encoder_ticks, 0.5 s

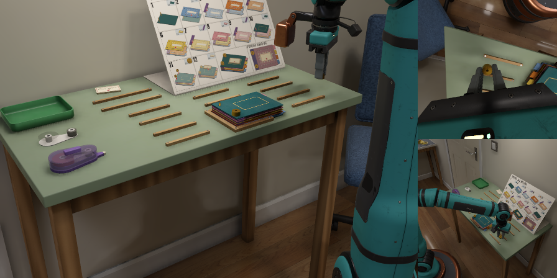R joints 47 -1 110 0 71 -60, 448 -421 875, 0 -1 -100, -23 97 -1, 21. Camera -173 749 1340, 59 -67 -46, -75 -66 0
2586,2036,3299,2044,2852,1362,21

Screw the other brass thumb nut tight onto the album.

2468,2004,3335,2048,2852,1015,13
